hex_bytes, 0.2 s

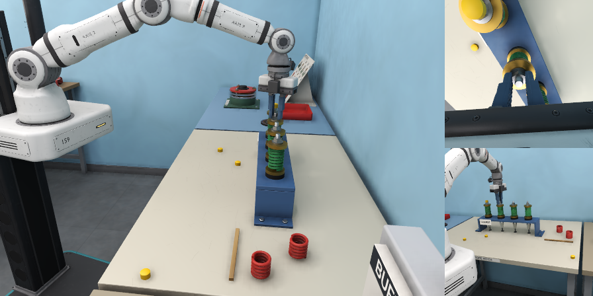R 172 292 993, 0 100 0, 87 0 -49, 18. Base. Camera 507, 0 38 92, 100 -1 0

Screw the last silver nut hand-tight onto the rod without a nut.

80180180080D7E8B34FF9800800800
